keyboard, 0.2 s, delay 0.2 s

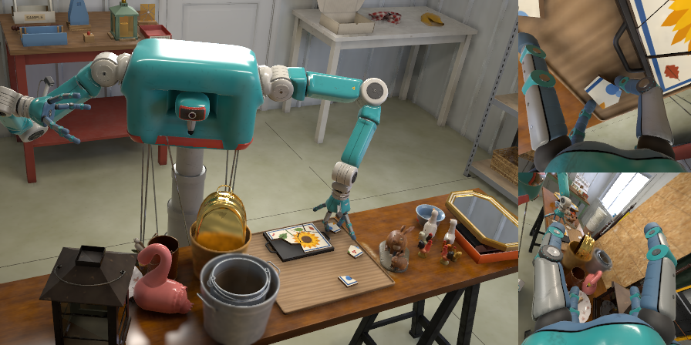R -424 776 1487, 99 7 -15, -16 5 -99, 126, tips 0 -73 123, 72 0 123, 0 72 123, -72 0 123. L 393 1194 1674, 0 100 0, -78 0 -63, 42, tips 0 28 123, 95 0 110, 0 -28 124, -96 0 108. Base. Camera 1215, 6 51 86, 99 -11 0

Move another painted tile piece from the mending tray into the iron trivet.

L> d1 x20 index -2 0 1 middle 0 0 -2 ring 1 0 1
